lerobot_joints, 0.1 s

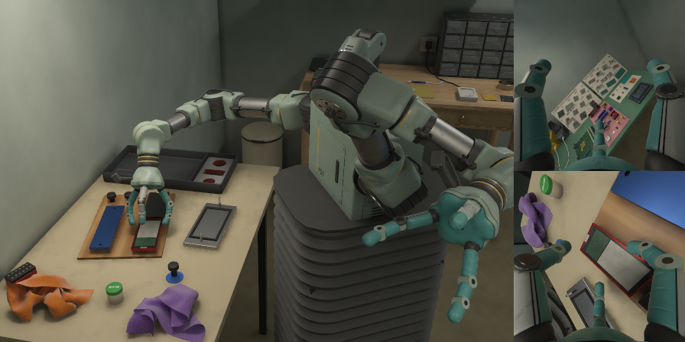R joints 75 54 -79 94 -95 70 -59, 553 -210 68, 18 57 -80, -24 -76 -60, 91, tips 0 -54 147, 46 26 146, -46 27 147. L joints 145 13 65 133 60 143 83, 245 600 480, 87 49 -7, 48 -87 -13, 142, tips 0 82 147, 71 -41 147, -71 -41 147. Torso joints 295. Base. Camera 601 1049 915, -25 -83 -49, -96 29 -2
{"right_j1.pos": 75.4, "right_j2.pos": 54.2, "right_j3.pos": -79.1, "right_j4.pos": 93.8, "right_j5.pos": -95.3, "right_j6.pos": 69.8, "right_j7.pos": -59.1, "right_grip.pos": 64, "right_thumb_x.pos": 0.0, "right_thumb_y.pos": -54.0, "right_thumb_z.pos": 146.7, "right_index_x.pos": 46.0, "right_index_y.pos": 26.4, "right_index_z.pos": 146.4, "right_middle_x.pos": -46.0, "right_middle_y.pos": 26.7, "right_middle_z.pos": 146.5, "left_j1.pos": 144.6, "left_j2.pos": 12.8, "left_j3.pos": 65.2, "left_j4.pos": 132.9, "left_j5.pos": 60.0, "left_j6.pos": 143.3, "left_j7.pos": 83.4, "left_grip.pos": 100, "left_thumb_x.pos": 0.0, "left_thumb_y.pos": 82.0, "left_thumb_z.pos": 146.6, "left_index_x.pos": 71.1, "left_index_y.pos": -41.1, "left_index_z.pos": 146.5, "left_middle_x.pos": -71.1, "left_middle_y.pos": -41.0, "left_middle_z.pos": 146.5, "t1.pos": 295.4, "forward.pos": 0.0, "left.pos": 0.0, "turn_left.pos": 0.0}

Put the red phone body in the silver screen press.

{"right_j1.pos": 75.5, "right_j2.pos": 52.6, "right_j3.pos": -79.3, "right_j4.pos": 92.6, "right_j5.pos": -94.9, "right_j6.pos": 70.0, "right_j7.pos": -60.2, "right_grip.pos": 64, "right_thumb_x.pos": 0.0, "right_thumb_y.pos": -53.8, "right_thumb_z.pos": 146.8, "right_index_x.pos": 46.4, "right_index_y.pos": 26.5, "right_index_z.pos": 146.4, "right_middle_x.pos": -46.5, "right_middle_y.pos": 26.4, "right_middle_z.pos": 146.4, "left_j1.pos": 144.6, "left_j2.pos": 12.8, "left_j3.pos": 65.2, "left_j4.pos": 132.9, "left_j5.pos": 60.1, "left_j6.pos": 143.3, "left_j7.pos": 83.4, "left_grip.pos": 100, "left_thumb_x.pos": 0.0, "left_thumb_y.pos": 82.0, "left_thumb_z.pos": 146.6, "left_index_x.pos": 71.1, "left_index_y.pos": -41.1, "left_index_z.pos": 146.5, "left_middle_x.pos": -71.1, "left_middle_y.pos": -41.0, "left_middle_z.pos": 146.5, "t1.pos": 295.4, "forward.pos": 0.0, "left.pos": 0.0, "turn_left.pos": 0.0}
